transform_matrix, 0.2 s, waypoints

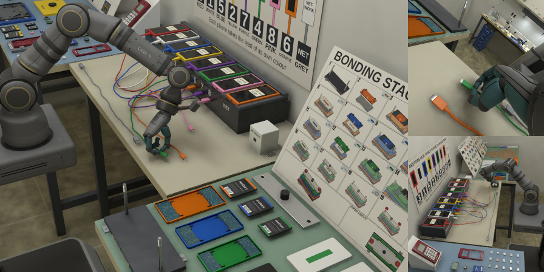R 362 -288 10, 7 -20 -98, -99 -11 -5, 0, tips 15 32 90, 16 45 92, 5 37 60. Base. Camera -89 -1355 802, 41 74 -54, 88 -47 2
matrix: 0.098 -0.992 0.074 0.362 -0.974 -0.111 -0.199 -0.288 0.206 -0.052 -0.977 0.010; gripper: 0.000; thumb: 0.015 0.032 0.090; index: 0.016 0.045 0.092; middle: 0.005 0.037 0.060
base: 0.000 0.000 0.000

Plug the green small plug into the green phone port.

matrix: 0.137 -0.987 0.082 0.369 -0.969 -0.151 -0.196 -0.283 0.206 -0.052 -0.977 0.025; thumb: 0.015 0.038 0.088; index: 0.017 0.040 0.089; middle: 0.005 0.037 0.057
